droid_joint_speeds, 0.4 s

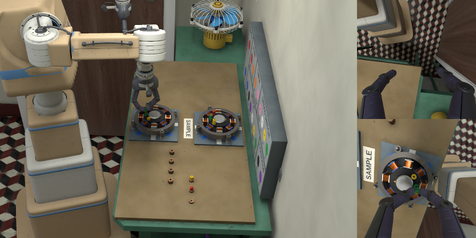R joints 90 14 -114 102 -67 -5 3, 338 -141 920, 0 0 -100, -100 10 0, 6, tips 0 -10 146, 0 12 146. L joints 104 39 -117 117 -69 1 69, 342 272 986, 0 0 -100, 12 99 0, 89, tips 0 53 146, 0 -52 147. Torso joints 604. Base. Camera 61 -1450 2049, 22 72 -66, 96 -27 3

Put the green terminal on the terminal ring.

[-0.01, 0.01, -0.01, -0.01, 0.01, -0.01, -0.01, 1.00, 0.000, 0.000, 0.000, 0.000, 0.000, 0.000, 0.00, 0.00, 0.00, 0.00, 0.00, 0.00, 0.00, 0.30, 0.000, 0.000, 0.000, 0.000, 0.000, 0.000, 0.000, 0.000, 0.000, 0.000]
